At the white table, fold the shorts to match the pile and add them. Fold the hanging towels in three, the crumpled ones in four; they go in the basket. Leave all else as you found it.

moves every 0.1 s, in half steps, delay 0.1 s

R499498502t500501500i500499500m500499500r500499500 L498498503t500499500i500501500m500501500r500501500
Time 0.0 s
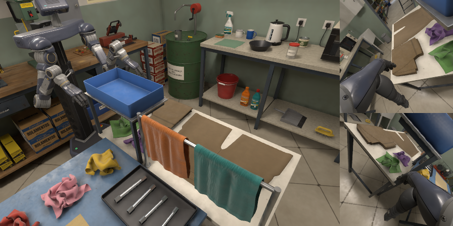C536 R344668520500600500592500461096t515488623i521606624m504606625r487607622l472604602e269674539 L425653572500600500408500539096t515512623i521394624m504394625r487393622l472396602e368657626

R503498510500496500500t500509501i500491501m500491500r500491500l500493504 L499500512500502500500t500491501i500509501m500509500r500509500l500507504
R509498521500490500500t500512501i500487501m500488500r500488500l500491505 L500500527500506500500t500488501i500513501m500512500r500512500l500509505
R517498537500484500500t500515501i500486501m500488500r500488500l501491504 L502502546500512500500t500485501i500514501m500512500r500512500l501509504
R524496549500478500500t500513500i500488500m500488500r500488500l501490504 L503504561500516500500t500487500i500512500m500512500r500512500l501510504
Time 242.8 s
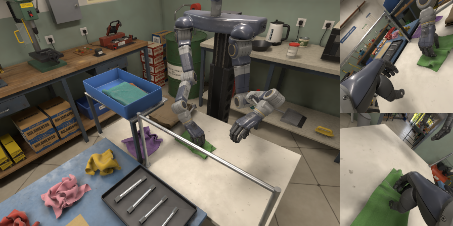C536 R526705458501600498574498433034t515519625i521568626m504567625r488564622l472560609e521647548 L570667425484597484593520529050t515486624i521421625m504420625r488420622l472418610e598664501

Rt500507500i500494500m500495500r500495500l500495500
Rt501507500i500494500m500495500r500495500l500494500
Rt501508500i500493500m500495500r500494500l500494500
Rt501503500i500493500m500495500r500494500l500494500
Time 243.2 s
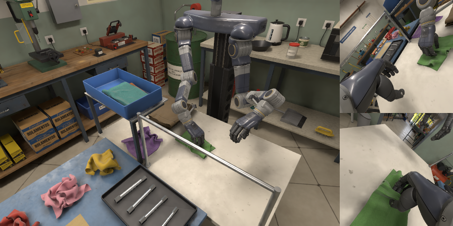C536 R526705458501600498574498433025t515523625i521562626m504562625r488558622l472553610e521647548 L570667425484597484593520529050t515486624i521421625m504420625r488420622l472418610e598664501

Ri500492499m500495500r500494499
Ri500491499m500494499r500494499
Rt500503499i500491499m500494499r500494499
Ri500491498m500494499r500494500
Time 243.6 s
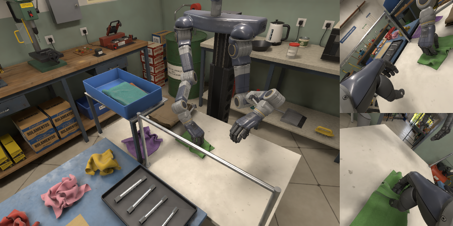C536 R526705458502600498574498433020t515522625i521556627m504558626r487552622l472549610e521647548 L571667425484597484593520529050t515486624i521421625m504420625r488420622l472418610e598664501

Ri500497498m500494499
Rm500494500
Rm500494499
Rt501510499i499495499m500498499
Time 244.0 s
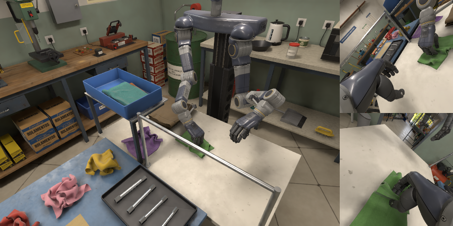C536 R526705458502600498574498433018t515521625i522554626m504554626r487548622l472549609e521647548 L571667425484597484593520529050t515486624i521421625m504420625r488420622l472418610e598664501

Rt502526494i498487496m500494496
Rt504540485i498479491m501490494
Rt505545480i498476488m501487493
hold
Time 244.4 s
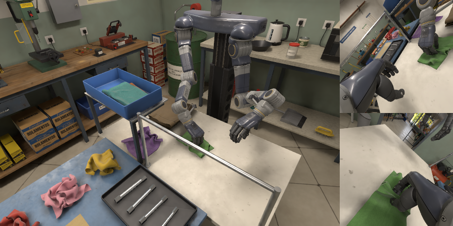C536 R526705458502600498574498433011t514527624i520552626m505553626r487548623l472549609e521647548 L570667425484597484593520529050t515486624i521421625m504420625r488420622l472418610e598664501

Ri498476488m500486493
R501508506t505542481i498475488
Ri497475488m500485493
hold
Rt506543480i497474487m501484493
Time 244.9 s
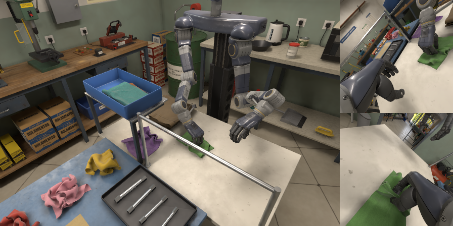C536 R526705458502600498574498433009t515528624i521552626m504553626r487548623l472549609e521647548 L570667425484597484593520529050t515486624i521421625m504420625r488420622l472418610e598664501

Rt506544480
R501506506m503484493
R503498507t505545479m501484492e507496497
R503486507502500501500
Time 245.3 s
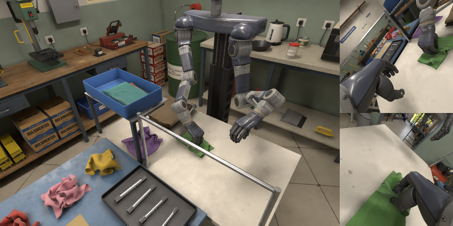C536 R526705458502600498574498433009t515528624i521551626m505552627r487548623l472549609e521647548 L570667425484597484593520529050t515486624i521421625m504420625r488420622l472418610e598664501

R501472506502500501500
R500460503502500501500
R502454501t505545479
R502450501502500501500
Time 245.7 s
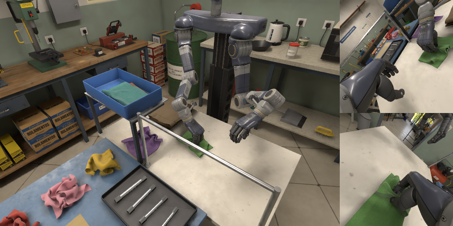C536 R526700459501600499574499433009t515528625i521551626m504552627r487548623l472549609e522647548 L570667425484597484593520529050t515486624i521421625m504420625r488420622l472418610e598663501

R500450503
R499450504m501483491
R499452504
R499452504
